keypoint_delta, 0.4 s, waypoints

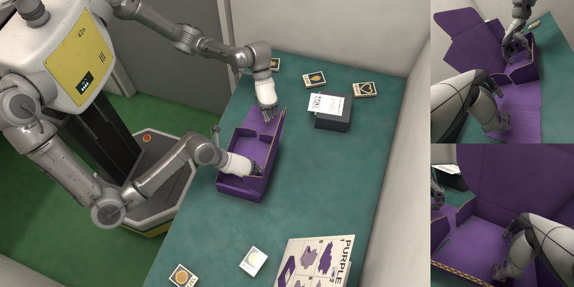R -46 1171 530, 10 97 24, 92 0 -39, 42, tips 12 11 131, 16 91 132, 7 47 80, -11 43 71. L 27 1150 721, 1 99 -13, -24 13 96, 23, tips 15 -23 129, 17 -78 130, 7 -47 77, -11 -43 69. Base. Camera 1188, -12 87 47, 99 13 0

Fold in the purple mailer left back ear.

R498512500500500501508498497t499498501i500500500m500500500r500500500 L530518547484500510491500494t500505494i499495495m500500503r500500503 B500500500
